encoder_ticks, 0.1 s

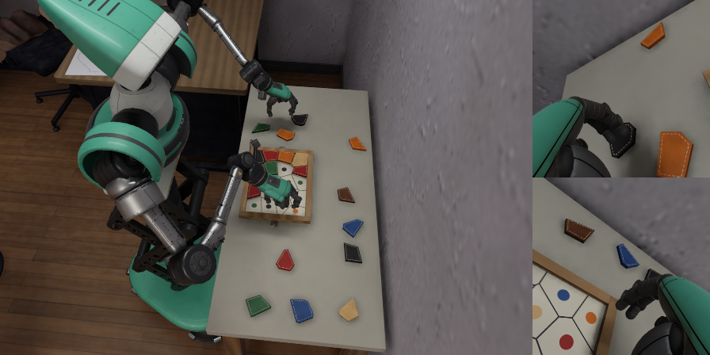R joints 45 36 -75 124 9 -93 82, 400 -51 80, 9 -2 -100, 99 -11 9, 69, tips 15 5 125, 24 90 126, 6 88 125, -10 40 66, -22 39 59. L joints 30 95 -57 135 31 -54 83, 369 340 96, 1 -1 -100, -96 -29 0, 62, tips 15 -7 124, 24 -84 125, 6 -86 126, -10 -41 66, -21 -39 60. Torso joints 349. Base. Camera 422 -808 1196, -6 60 -79, 100 9 0
2558,2458,1193,3456,2145,986,2983,69,15,5,125,24,90,126,6,88,125,-10,40,66,-22,39,59,2388,3133,1396,3580,2400,1436,2994,62,15,-7,124,24,-84,125,6,-86,126,-10,-41,66,-21,-39,60,349,0,0,2048

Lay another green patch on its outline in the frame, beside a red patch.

2527,2540,1224,3503,2152,959,3043,65,15,8,125,24,89,126,6,86,125,-10,40,65,-21,39,59,2373,3078,1379,3603,2339,1266,3179,59,15,-10,124,24,-83,125,6,-85,125,-10,-41,65,-22,-39,59,349,0,0,2048
